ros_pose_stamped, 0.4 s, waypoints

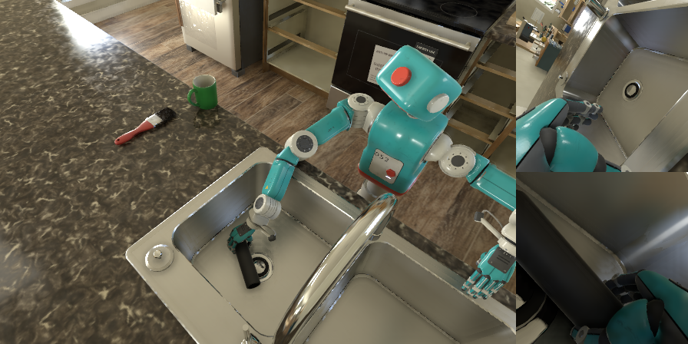R 544 -182 18, 17 8 -98, 90 -41 12, 33, tips 11 9 82, 14 52 83, 2 52 83, -9 52 80, -18 48 72. L 323 299 241, 0 0 -100, -100 0 0, 63, tips 10 8 81, 14 -69 82, 3 -70 83, -8 -70 80, -19 -69 68. Camera 811 129 869, -47 -43 -77, -68 73 1
right_pose: {position: {x: 0.5443, y: -0.1820, z: 0.0182}, orientation: {x: 0.834, y: 0.543, z: 0.095, w: 0.011}}
right_gripper: {position: 0.0335}
right_thumb: {thumb_x: 0.0114, thumb_y: 0.0087, thumb_z: 0.0822}
right_index: {index_x: 0.0139, index_y: 0.0524, index_z: 0.0829}
right_middle: {middle_x: 0.0022, middle_y: 0.0518, middle_z: 0.0828}
right_ring: {ring_x: -0.0087, ring_y: 0.0516, ring_z: 0.0803}
right_little: {little_x: -0.0182, little_y: 0.0484, little_z: 0.0723}
left_pose: {position: {x: 0.3232, y: 0.2991, z: 0.2408}, orientation: {x: 0.707, y: -0.707, z: -0.001, w: 0.001}}
left_gripper: {position: 0.0634}
left_thumb: {thumb_x: 0.0099, thumb_y: 0.0076, thumb_z: 0.0813}
left_index: {index_x: 0.0139, index_y: -0.0694, index_z: 0.0821}
left_middle: {middle_x: 0.0026, middle_y: -0.0697, middle_z: 0.0827}
left_ring: {ring_x: -0.0083, ring_y: -0.0702, ring_z: 0.0802}
left_little: {little_x: -0.0186, little_y: -0.0686, little_z: 0.0676}

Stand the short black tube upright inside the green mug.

right_pose: {position: {x: 0.5412, y: -0.1816, z: 0.0326}, orientation: {x: 0.835, y: 0.543, z: 0.095, w: 0.011}}
right_gripper: {position: 0.0187}
right_thumb: {thumb_x: 0.0123, thumb_y: 0.0359, thumb_z: 0.0741}
right_index: {index_x: 0.0135, index_y: 0.0359, index_z: 0.0798}
right_middle: {middle_x: 0.0025, middle_y: 0.0426, middle_z: 0.0808}
right_ring: {ring_x: -0.0083, ring_y: 0.0468, ring_z: 0.0796}
right_little: {little_x: -0.0181, little_y: 0.0474, little_z: 0.0723}
left_pose: {position: {x: 0.3232, y: 0.2991, z: 0.2410}, orientation: {x: 0.707, y: -0.707, z: 0.000, w: 0.000}}
